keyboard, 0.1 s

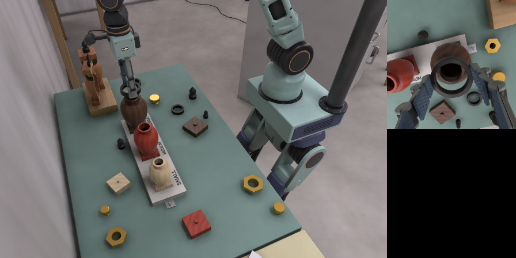R -205 576 778, 1 100 -1, -40 1 92, 62. Base. Camera 1673, 0 70 71, 100 0 0

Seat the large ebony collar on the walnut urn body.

> f4 x8
